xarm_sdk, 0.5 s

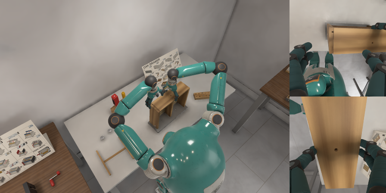R 406 -218 288, 0 -4 -100, 100 5 0, 88, tips 0 -54 146, 12 52 147, -12 52 147. L 401 -62 363, 1 -19 -98, 5 -98 19, 112, tips 0 65 146, 12 -64 147, -12 -64 147. Base. Camera -150 442 1403, 48 -36 -80, -62 -79 -2
right.set_servo_cartesian([405.6, -217.6, 288.0, -179.9, 2.4, 93.1])
right.set_gripper_position(595)
right.move_thumb(0.0, -53.9, 145.9)
right.move_index(11.5, 51.6, 146.7)
right.move_middle(-11.5, 51.6, 146.9)
left.set_servo_cartesian([400.5, -62.0, 363.1, 168.9, 0.1, 3.0])
left.set_gripper_position(753)
left.move_thumb(0.0, 64.9, 145.6)
left.move_index(11.5, -64.0, 146.9)
left.move_middle(-11.5, -63.7, 146.8)
base.move(0.0, 0.0, 0.0)

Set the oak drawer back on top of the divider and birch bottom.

right.set_servo_cartesian([404.9, -217.7, 282.8, -180.5, 3.8, 92.9])
right.set_gripper_position(495)
right.move_thumb(0.0, -18.3, 141.2)
right.move_index(11.5, 23.6, 143.9)
right.move_middle(-11.5, 24.3, 144.2)
left.set_servo_cartesian([400.3, -63.6, 363.9, 168.9, 0.1, 3.0])
left.set_gripper_position(783)
left.move_thumb(0.0, 69.7, 144.2)
left.move_index(11.5, -63.9, 146.8)
left.move_middle(-11.5, -63.6, 146.7)
